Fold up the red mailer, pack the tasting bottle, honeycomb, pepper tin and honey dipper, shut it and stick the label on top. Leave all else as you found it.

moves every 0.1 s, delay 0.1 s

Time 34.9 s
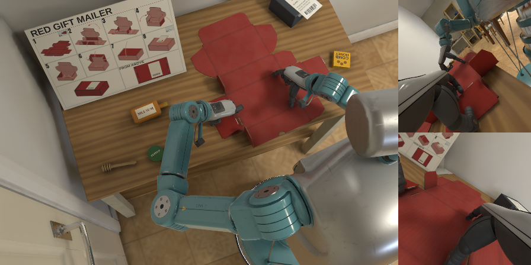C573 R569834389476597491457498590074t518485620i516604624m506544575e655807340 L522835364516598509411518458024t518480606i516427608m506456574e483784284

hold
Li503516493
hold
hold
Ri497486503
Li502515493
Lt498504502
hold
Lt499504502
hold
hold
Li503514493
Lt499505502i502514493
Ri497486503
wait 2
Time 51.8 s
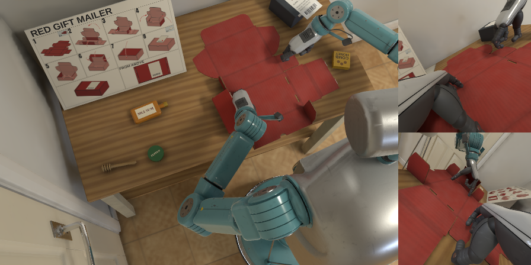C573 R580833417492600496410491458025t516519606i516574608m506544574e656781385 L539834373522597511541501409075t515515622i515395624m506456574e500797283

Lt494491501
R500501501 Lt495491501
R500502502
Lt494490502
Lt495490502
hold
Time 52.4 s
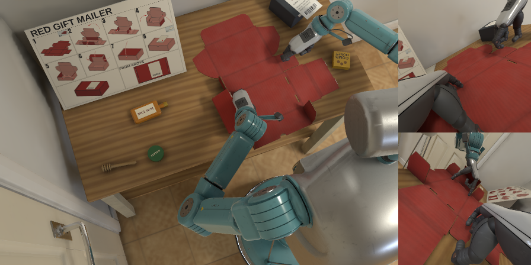C573 R580833417492600496409491459025t516519606i516574608m506544574e656781385 L539834373522597511541501409075t515516621i515396624m506456574e500797283

hold
R507498484501500500500 Lt496489502
R515494466503500501500
R520493457504500501500
R520493458503500502500 Lt496489502
R519493458503500502500
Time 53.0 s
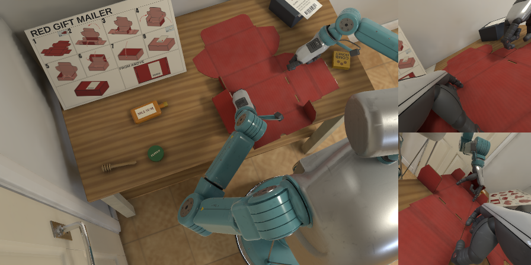C573 R585831406491600500409492458025t516519606i516574608m506544574e669782380 L539834373522597511541501409075t515516621i515396624m506456574e500797283

R519492458503500502500
R519492457503499502500
R519493458502499501500
R519493458502500501500
R518494461503500502500 Lt496488503
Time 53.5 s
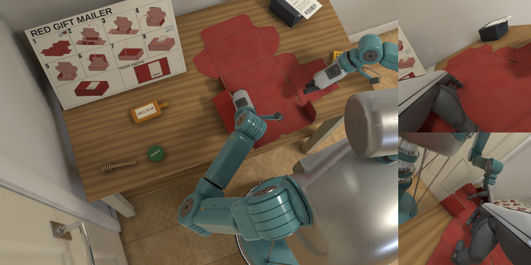C573 R596827382488599507410492458025t516519606i516574608m506544574e692778369 L539834373522597511541501409075t515516621i515396624m506456574e500797283

R511503474
R503513490
R498519500
R497518501
R495512499499500501500 Lt496489502
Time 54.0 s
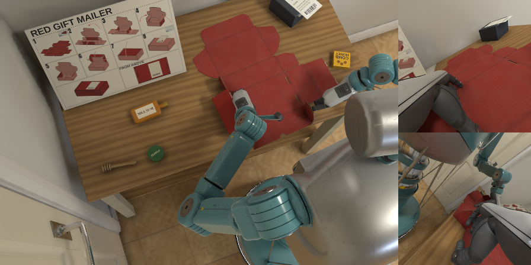C573 R600830373486599509410491458025t516519606i516574608m506544574e696778364 L539834373522597511541501409075t515517621i515396624m506456574e500797283

R493506498499500502500
R492502497498499503500 Li501514503
R491501497498499504500 Lt496490501
R491501497498499504500 Lt496491501
R491501497498499504500
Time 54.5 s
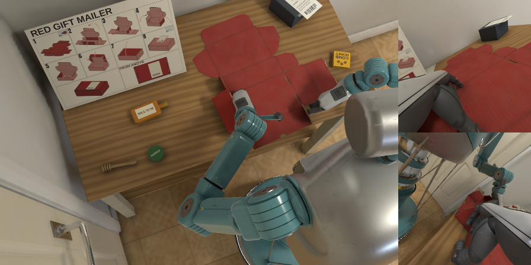C573 R597833371482598507411486457025t516519606i516574608m506544574e694781363 L539834373522597511541501409075t515516621i516395624m506456574e500797283

R488493496498499505500 Lt496490502
R483485493497499506500
R476482490497500506500 Li500515503
R470485487498500504500
R465494485 Lt496489502
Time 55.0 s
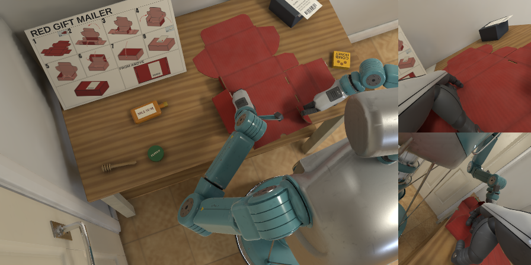C573 R589828368473596503413476457025t516519606i516574608m506544574e691784363 L539834373522597511541501409075t515516621i516396624m506456574e500797283

R464504485
R470513488 Lt496488502
R478517491t501500500
R486518495
R492515498499500500500 Li499515504
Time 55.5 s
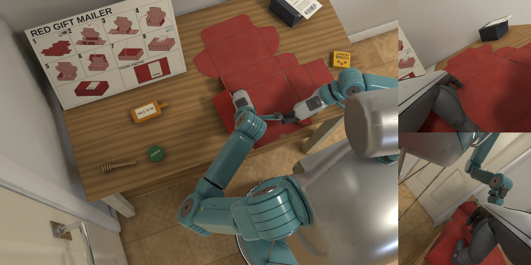C573 R573830361471596502413475457025t516519606i516574608m506544574e677793362 L539834373522597511541501409075t515516621i516395624m506456574e500797283

R499498503497500498500
R505479508495500496500 Lt497489503
R509466515494500494500 Li500515503
R511464520494500493500t499500500 Lt497488503
R513471529496500493500
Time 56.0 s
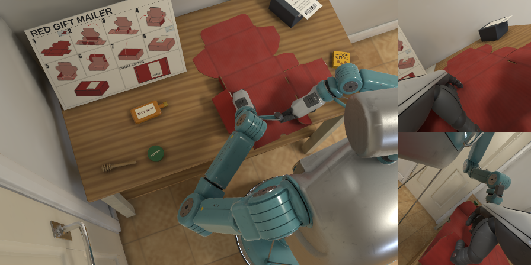C573 R574826362476597496412477458025t517519606i516574608m506544574e675792366 L539834373522597511541501409075t515517621i515396624m506456574e500797283

R515483537498500494500e501486519
R514494544500500495500
R512500547501500495500 Lt497488502
R507506549501500496500 Lt497489502
R502510549501500497500
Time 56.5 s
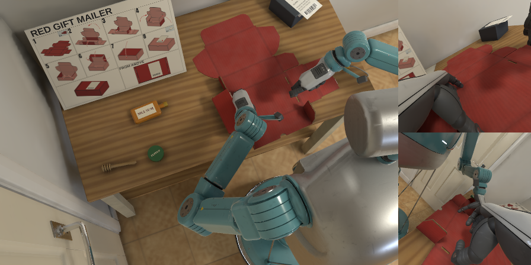C573 R581818381486599494410485459025t516519606i516574608m506544574e675785376 L539834373522597511541501409075t515516621i515396624m506456574e500798283

R498513550502500497500
R496515550502500497500
R495519547
R496523542501500498500 Lt498490502
R497526534
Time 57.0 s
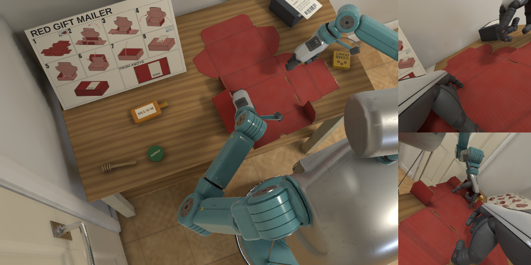C573 R581824406490599495410489458025t516519606i516574608m506544574e664782383 L539834373522597511541501409075t515516621i515395624m506456574e500798283

R498525525
R499516514
R500506506
hold
hold
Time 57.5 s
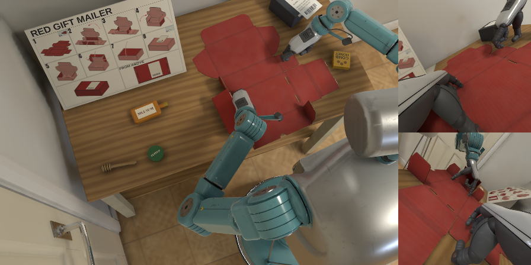C573 R580833417492600496410491458025t516519606i516574608m506544574e656781385 L539834373522597511541501409075t515516621i515395624m506456574e500798283

hold
R507498484501501500500
R515495466503501501500
R520493457504500502500 Lt497490502
R520492458503500502500
R519493458503500502500
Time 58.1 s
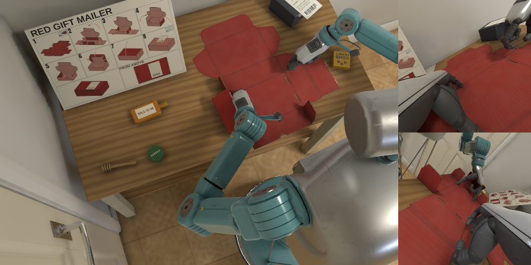C573 R585831406491600501409492459025t516519606i516574608m506544574e668784379 L539834373522597511541501409075t515516621i516396624m506456574e500798283

R519493457503499502500
R519493457503499501500
R519492458502500501500
R519492458502500502500
R518494461503499502500
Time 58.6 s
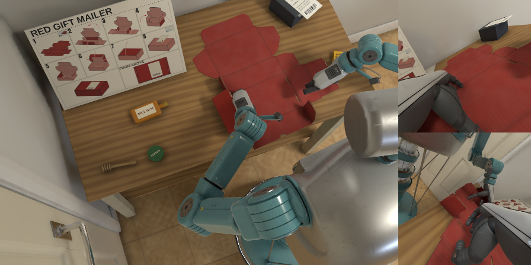C573 R595827384488599507410492458025t516519606i516574608m506544574e688781369 L539834373522597511541501409075t515516621i516396624m506456574e500798283

R511504475
R503514491500500500500 Li499515503
R499519500
R498518501
R495512499499500501500
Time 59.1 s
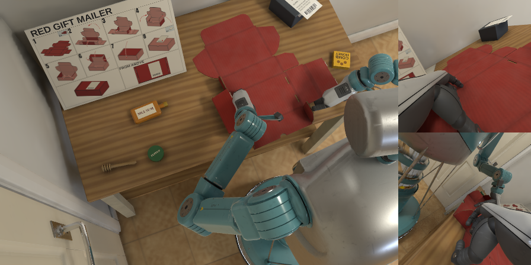C573 R600830373486599509410491458025t516519606i516574608m506544574e696779363 L539834373522597511541501409075t515516621i515396624m506456574e500798283

R492506498499499503500
R491502497498499504500
R491501497498499504500
R491501497498500503500
R491500497498500503500
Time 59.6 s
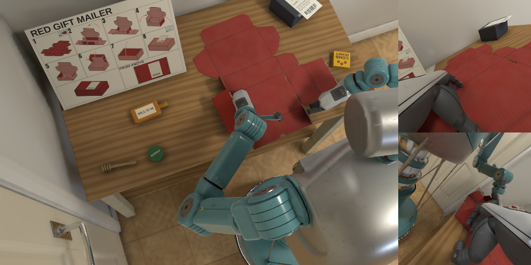C573 R597833371481598507411486457025t516519606i516574608m506544574e694782362 L539834373522597511541501409075t515516621i515396624m506456574e500798283

R488493496498499505500
R484486494497499507500
R476482490497499506500
R469484487498499504500
R465494485
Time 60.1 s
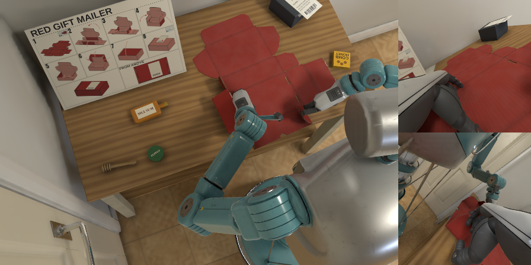C573 R589828368472596502413476457025t516519606i516574608m506544574e690785362 L539834373522597511541501409075t515516621i515396624m506456574e500798283

R465505485
R471513488
R478517491
R486518495
R492514498 Li500515504
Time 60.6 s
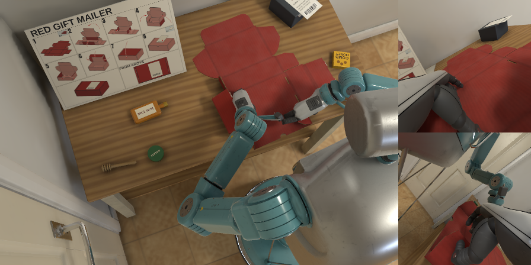C573 R573830361471596502414475456025t516519606i516574608m506544574e677794361 L539834373522597511541501409075t515516621i515396624m506456574e500798283

R499497503498500498500t501500500
R504479508495501496500
R508467514494501494500 Li500514503
R511464519494500493500 Li500514503
R513471529495500493500t499500500
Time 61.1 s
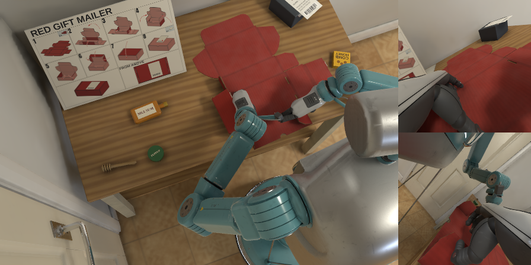C573 R574826362476597497412477458025t517519606i516574608m506544574e674793364 L539834373522597511541501409075t515516621i515396624m506456574e500798283

R515483537497500493500
R515494544500500494500
R512500548501500496500
R507506550502500497500
R502510550502500497500
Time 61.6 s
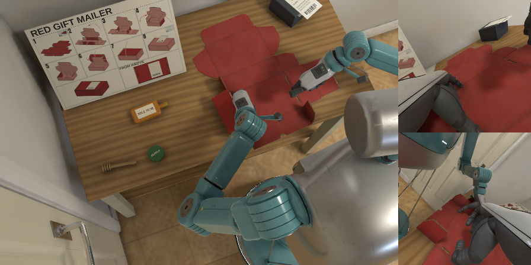C573 R581818381486599494410485459025t516519606i516574608m506544574e674785375 L539834373522597511541501409075t515516621i515396624m506456574e500798283

R498513550501500497500
R496515550501500497500
R495519547
R496523542501500498500
R497526534
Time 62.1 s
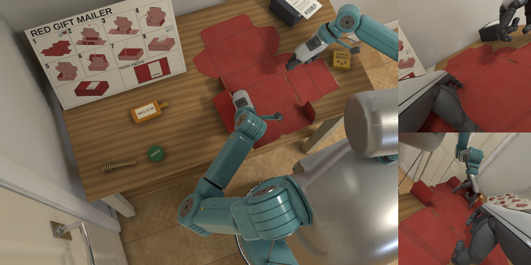C573 R581824406490599495410489458025t516519606i516574608m506544574e664782382 L539834373522597511541501409075t515516621i515396624m506456574e500798283

R498524525
R499516513
R499507505
hold
hold
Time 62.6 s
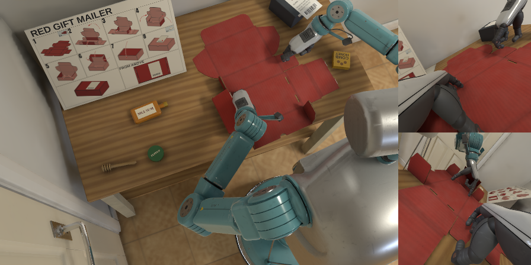C573 R580833417492600496410491458025t516519606i516574608m506544574e655782385 L539834373522597511541501409075t515516621i515396624m506456574e500798283

hold
hold
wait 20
R499509501
R499516501
R497514500
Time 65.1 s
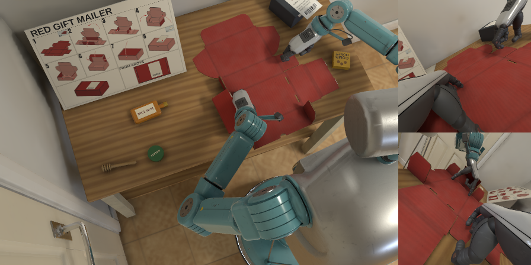C573 R580834417492600496410491458025t516519606i516574608m506544574e655782384 L539834373522597511541501409075t515516621i515396624m506456574e500798283

R495506499
R495502499
R495502499t501500500
R495501499
R495500498500500501500 Li499514503
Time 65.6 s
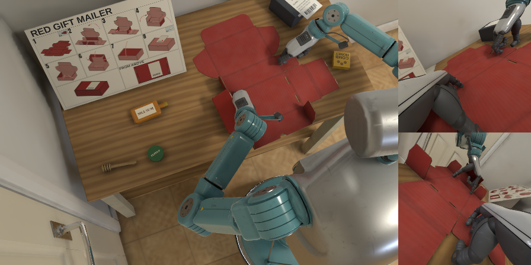C573 R578838416492600496410491458025t516519606i516574608m506544574e653783384 L539834373522597511541501409075t515516621i515396624m506456574e500798283

R497494499497500506500
R498487500494500512500
R497483499493500515500
R494481498493500515500
R489479496493500515500t500502500
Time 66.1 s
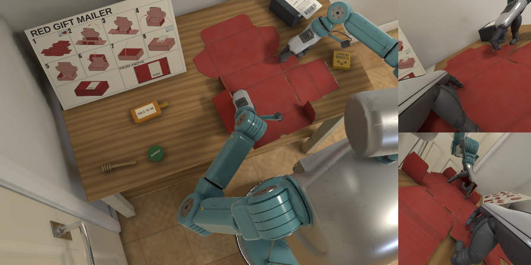C573 R577833416479597491412477459026t517518607i516574608m506544574e655784383 L539834373522597511541501409075t515516621i515396624m506456574e500798283

R484478493494500514500t500503499
R476483489496500509500
R468491485498500503500 Li501515503
R460504482501499495500
R457517480503499490500
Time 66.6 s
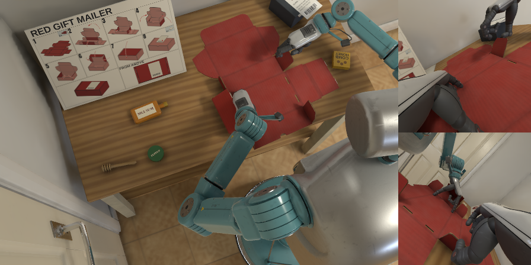C573 R568821412462591484417459462022t517522605i516574608m506544574e653785381 L539834373522597511541501409075t515516621i515396624m506456574e500797283

R462527483504500489500t500496502
R470524488504500492500t500498501
R481523493t500498501
R490516496501500499500
R500498499501501499500
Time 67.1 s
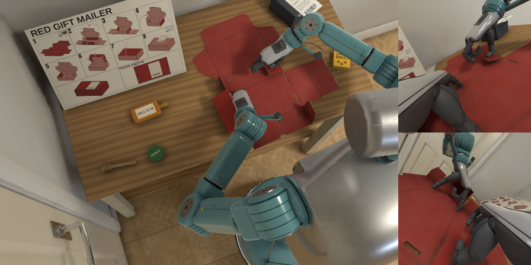C573 R552832404476597489412474459024t517520606i516574608m506544574e639786381 L539834373522597511541501409075t515516621i516396624m506456574e500798283

R508479500501500498500
R516466501501500497500t499500500
R522463501501500496500
R531472499502500495500
R540484497502500495500e538493504
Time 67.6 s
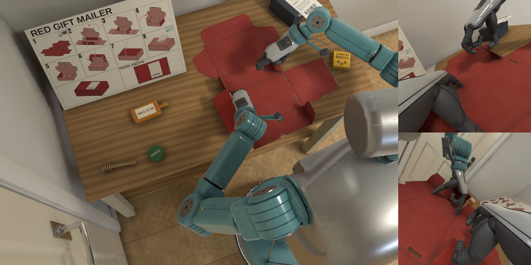C573 R557822404480598491411478460025t516519607i516574608m506544574e646784383 L539834373522597511541501409075t515516621i516396624m506456574e500798283

R547496496501500495500
R550503496501500496500
R550508495501499496500
R550510495501499497500
R550512496500500498500 Li499515503
